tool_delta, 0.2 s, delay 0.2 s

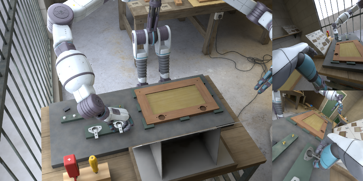R -82 1010 715, 0 100 0, 96 0 27, 28, tips 21 33 153, 30 82 154, 6 82 155. L 627 888 892, -42 91 -7, 59 33 74, 119, tips 21 14 152, 30 -130 154, 6 -130 154. Base. Camera 1078, 0 72 69, 100 0 0

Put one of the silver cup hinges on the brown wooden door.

R501499502500500500499t500502500i500500500m500499500 L499499500i500500500 B500500500
